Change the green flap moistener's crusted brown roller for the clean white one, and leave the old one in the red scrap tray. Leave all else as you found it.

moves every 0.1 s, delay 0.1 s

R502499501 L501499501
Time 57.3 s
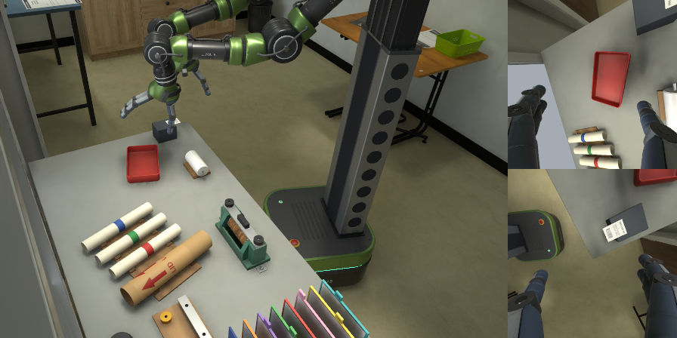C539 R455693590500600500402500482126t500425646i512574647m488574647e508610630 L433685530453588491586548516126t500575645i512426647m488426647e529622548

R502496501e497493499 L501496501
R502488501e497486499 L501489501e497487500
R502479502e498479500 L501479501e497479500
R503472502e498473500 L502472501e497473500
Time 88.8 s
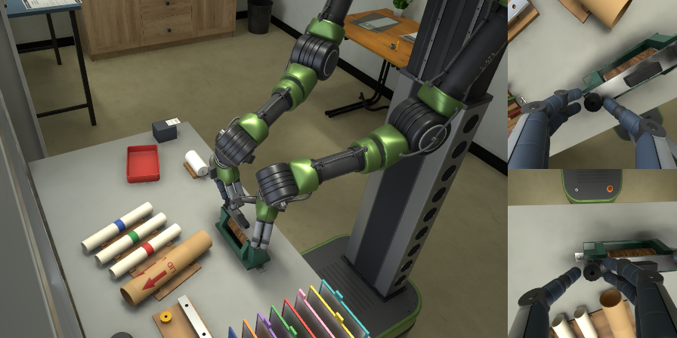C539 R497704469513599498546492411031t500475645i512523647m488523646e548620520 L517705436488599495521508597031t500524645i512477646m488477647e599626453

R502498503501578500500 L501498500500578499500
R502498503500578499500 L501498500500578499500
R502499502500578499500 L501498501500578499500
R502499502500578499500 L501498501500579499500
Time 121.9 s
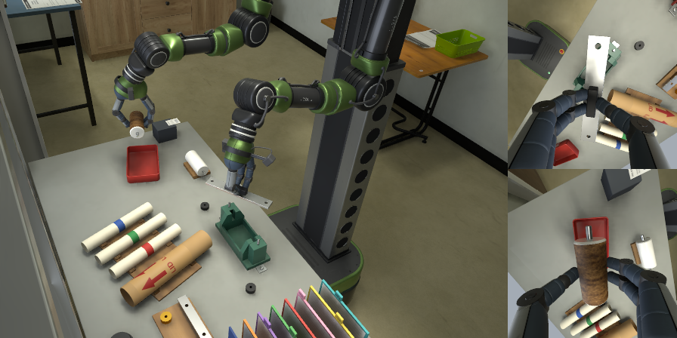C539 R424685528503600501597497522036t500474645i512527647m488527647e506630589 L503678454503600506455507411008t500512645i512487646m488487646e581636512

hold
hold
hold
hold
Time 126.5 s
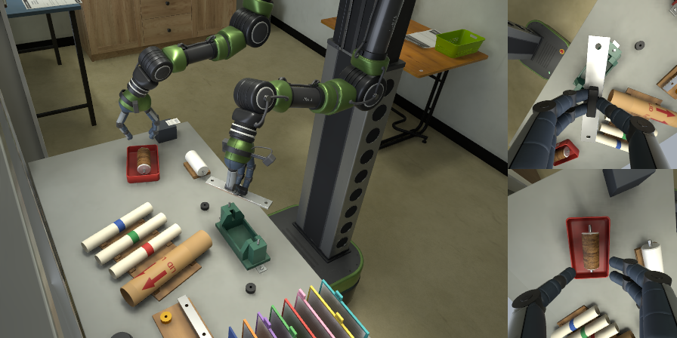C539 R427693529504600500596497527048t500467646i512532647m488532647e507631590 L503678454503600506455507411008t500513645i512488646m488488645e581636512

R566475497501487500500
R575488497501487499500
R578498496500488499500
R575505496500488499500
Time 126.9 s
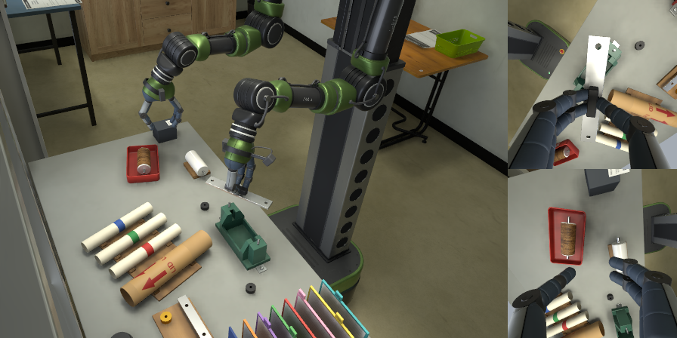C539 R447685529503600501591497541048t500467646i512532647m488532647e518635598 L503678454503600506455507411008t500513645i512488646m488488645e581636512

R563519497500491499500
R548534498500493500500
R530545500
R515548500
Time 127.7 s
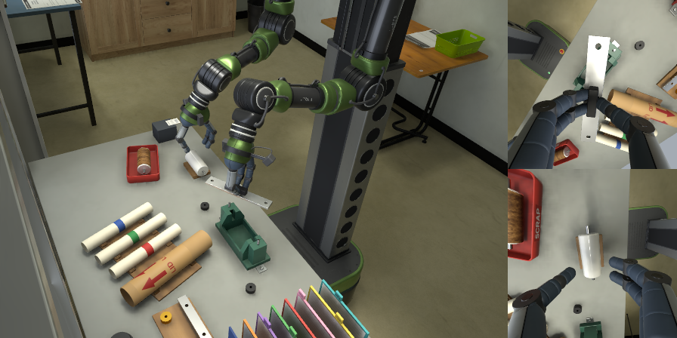C539 R469705529503600502586496551048t500467646i512532647m488532647e529636609 L503678454503600506455507411008t500513645i512488646m488488645e581636512

hold
R500500500500500500500
hold
hold
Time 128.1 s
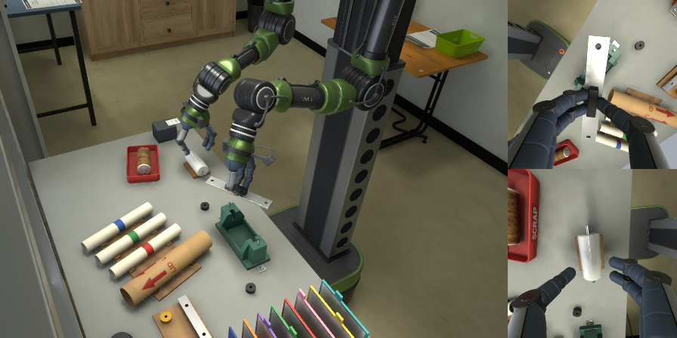C539 R469706529503600502586496551048t500467646i512532647m488532647e529636608 L503678454503600506455507411008t500513645i512488646m488488645e581636512

R500507501t500496500i500504500m500504500
R500516501
R500526502
R500532502
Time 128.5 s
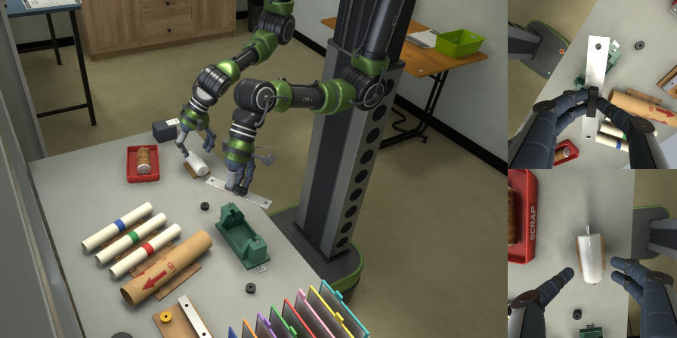C539 R469709528503600502586496551054t500464646i512535647m488535647e529636608 L503678454503600506455507411008t500513645i512488646m488488645e581636512

R500531502
R500525501
R501516501
hold
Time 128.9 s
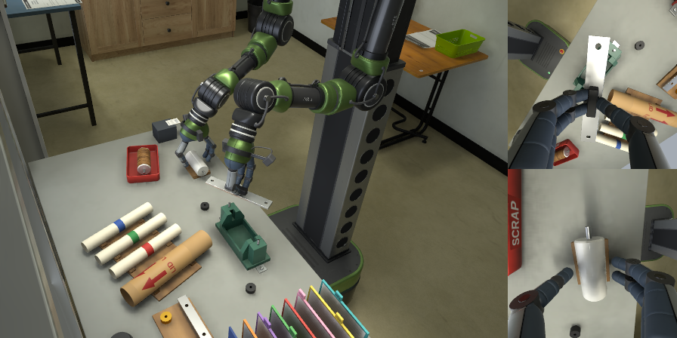C539 R469719529503600502586496551055t500463646i512536647m488536647e527636606 L503678454503600506455507411008t500513645i512488646m488488645e581636512

R501502501
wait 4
R500500501
hold
hold
hold
Rt500505500i500495500m500495500
hold
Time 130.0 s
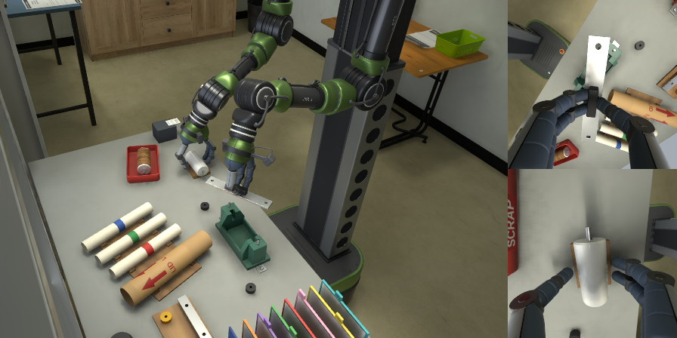C539 R469720529503600502586496551055t500463646i512536647m488536647e527636605 L503678454503600506455507411008t500513645i512488646m488488645e581636512

Rt500505500i500495500m500495500
Rt500506500i500495500m500495500
Rt500506500i500495500m500495500
Rt500506500i500495500m500495500
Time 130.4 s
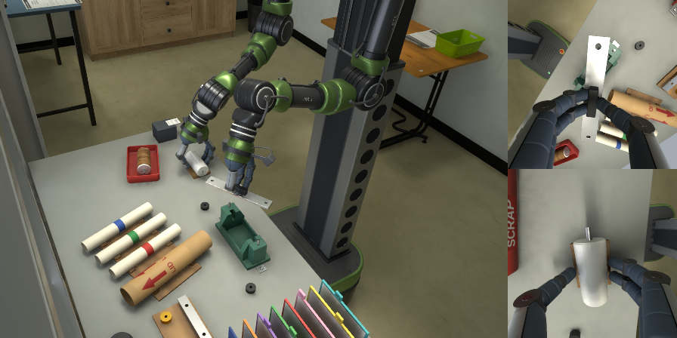C539 R469720529503600502586496551045t500469646i512531647m488531647e527636605 L503678454503600506455507411008t500513645i512488646m488488645e581636512

Rt500506500i500495500m500495500
Rt500505498i500497499m500496499
Rt500513495i500491497m500490497
Rt500521492i500484495m500484495
R500495500t500522492i500483495m500483495
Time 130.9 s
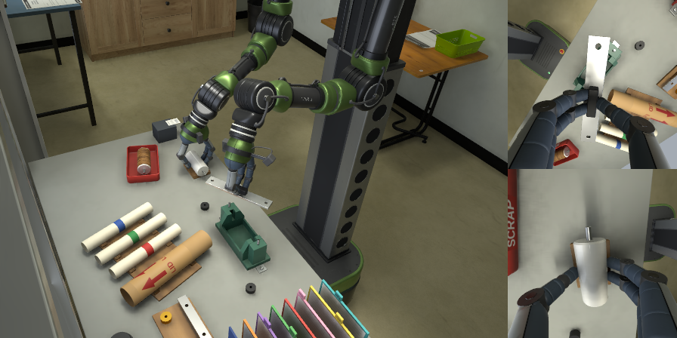C539 R469720529503600502586496551038t500473646i512528647m488528647e527636605 L503678454503600506455507411008t500513645i512488646m488488645e581636512

R500487501m500483495
R500476501i500483495
R501465501
R501454500m500482495
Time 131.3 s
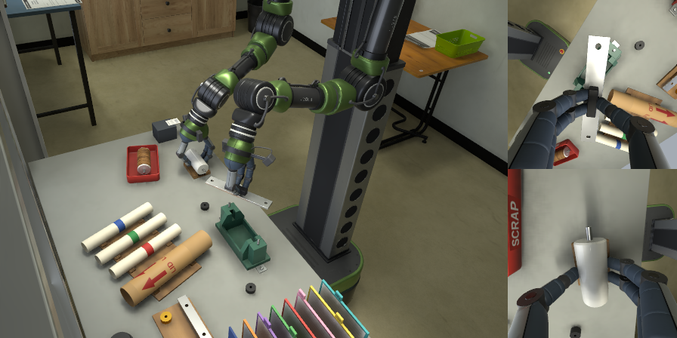C539 R469717529503600502586496551036t500474645i512527646m488527647e528636606 L503678454503600506455507411008t500513645i512488646m488488645e581636512

R501446500
R498438496
R495432488
R487439473
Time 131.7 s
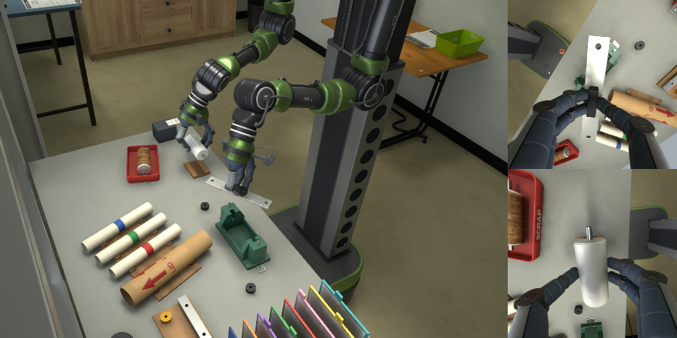C539 R469701529503600502586496551036t500474645i512527646m488527647e529636609 L503678454503600506455507411008t500513645i512488646m488488645e581636512

R479456455 Lt500477488i500521490m500519491
R473475444
R472488441
R477494449
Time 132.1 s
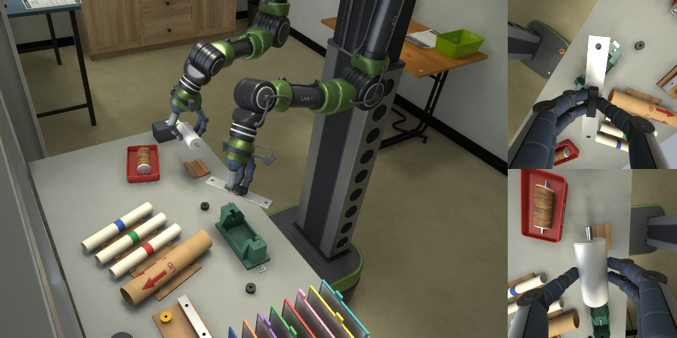C539 R463686517503600502586496551036t500474645i512527646m488527647e522635597 L503678454503600506455507411008t500513645i512488646m488488645e581636512

R483497461
R489497476
R495498488
hold
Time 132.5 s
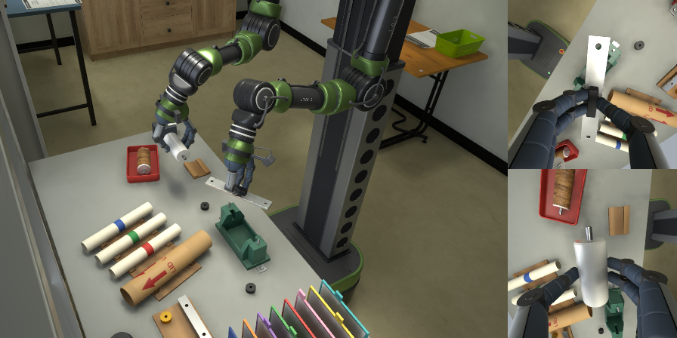C539 R457685501504600502586496551036t500474645i512527646m488527647e515631584 L503678453503600506455507411008t500513645i512488646m488488645e581636512

R500498500
hold
hold
B499502500
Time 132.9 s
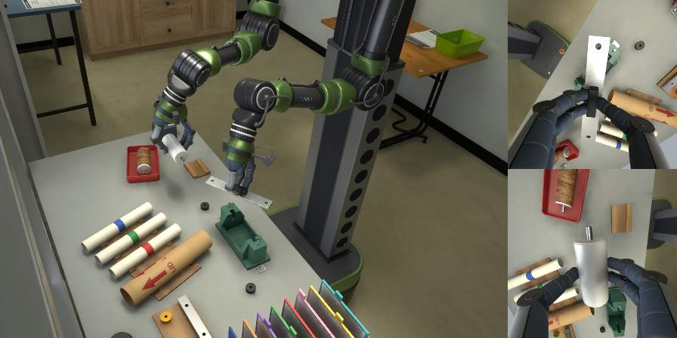C539 R457685500503600502586496551036t500474645i512527646m488527647e514631583 L503678454503600506455507411008t500513645i512488646m488488645e581636512

B497510500
B495521500
B492532501
B489542501
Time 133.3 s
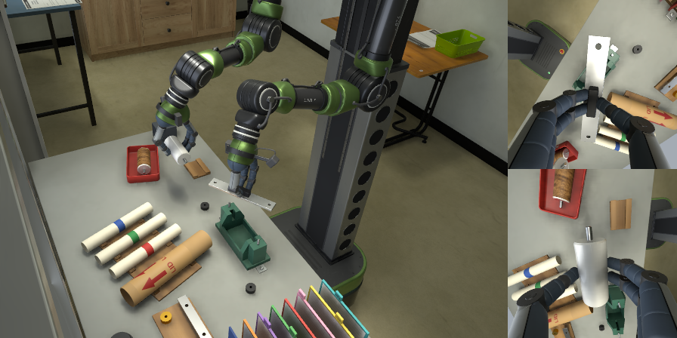C539 R460685498504600502586496551036t500474645i512527646m488527647e517631580 L506678451503600505455506411008t500513645i512488646m488488645e584636509

B486550501
B485556501
B484559501
B483561501
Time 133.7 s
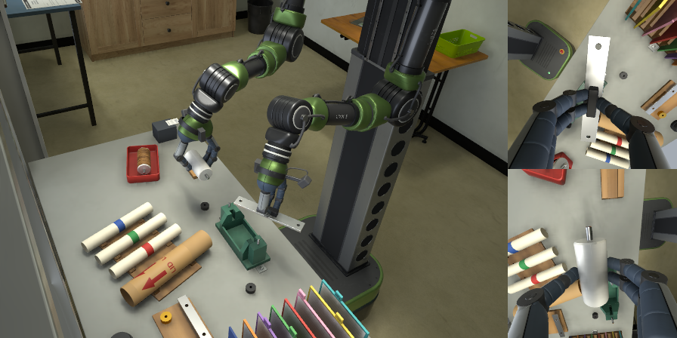C539 R477684480503600502586496552036t500474645i512527646m488527647e532631565 L524678434503600506456507411008t500513645i512488646m488488645e600636495

B483560501
B485557501
B486552501
B488545501
